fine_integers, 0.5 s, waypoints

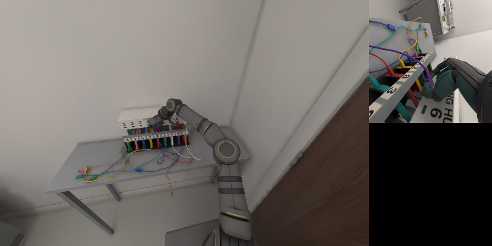R 625 190 1031, 47 4 -88, -6 100 1, 5, tips 15 25 91, 15 49 92, 6 38 52. Base. Camera 26 141 1482, 79 -17 -59, -21 -98 0
62536,18983,103090,-712,26502,328,539,1548,2548,9114,1519,4896,9176,560,3799,5242,0,0,0

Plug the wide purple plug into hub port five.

62830,18974,103145,-696,26498,319,0,1529,3542,8717,1712,3920,8593,562,3752,5278,-4,2,0
